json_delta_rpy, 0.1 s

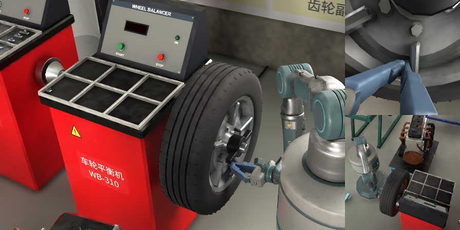R 456 -237 470, 98 1 -19, 1 -100 0, 0. Camera -184 1064 1833, 45 -66 -61, -85 -52 -7

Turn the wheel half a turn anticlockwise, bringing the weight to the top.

{"arm": {"position": {"x": 0.5, "y": -11.8, "z": 3.7}, "rotation": {"roll": -0.1, "pitch": -0.4, "yaw": 0.1}}}
